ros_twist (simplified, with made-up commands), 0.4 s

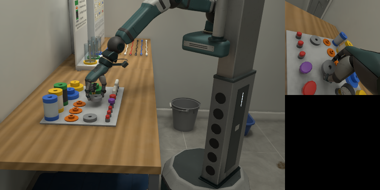R 173 737 50, 0 0 -100, 17 99 0, 31, tips 15 15 124, 15 77 125, 6 44 68. Base. Camera -762 1434 518, 64 -68 -37, -72 -69 3

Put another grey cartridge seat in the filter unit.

twist: {linear: {x: 0.137, y: -0.100, z: 0.148}, angular: {x: 0.01, y: 0.00, z: -0.20}}
gripper: {position: 0.016}
thumb: {thumb_x: 0.000, thumb_y: 0.000, thumb_z: 0.000}
index: {index_x: 0.000, index_y: 0.000, index_z: 0.000}
middle: {middle_x: 0.000, middle_y: 0.000, middle_z: -0.008}
cmd_vel: {linear: {x: 0.000, y: 0.000}, angular: {z: 0.000}}
